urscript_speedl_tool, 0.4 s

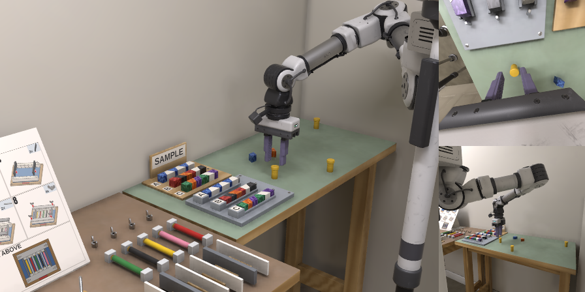R 160 638 1556, 0 100 -1, -82 0 58, 35. Base. Camera 701, 0 36 93, 100 -1 0

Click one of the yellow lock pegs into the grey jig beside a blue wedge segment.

speedl(in_tool([-0.017, 0.006, 0.005, 0.00, 0.00, 0.00]), a=5)
rq_move(174)
set_base([0.000, 0.000, 0.000])
